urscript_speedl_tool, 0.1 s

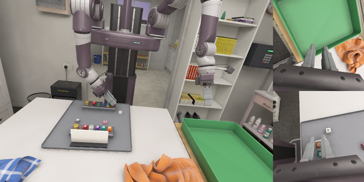R -80 382 707, 68 74 4, 7 0 -100, 17. L 342 249 551, 19 92 -35, -48 -23 -85, 21. Base. Camera 433, 5 39 92, 99 -13 0

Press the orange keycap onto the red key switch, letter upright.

speedl(in_tool([-0.014, 0.000, 0.015, 0.00, 0.00, 0.00]), a=5) # right
rq_move(255) # right
speedl(in_tool([0.000, 0.000, 0.000, 0.00, 0.00, 0.00]), a=5) # left
rq_move(197) # left
set_base([0.000, 0.000, 0.00])
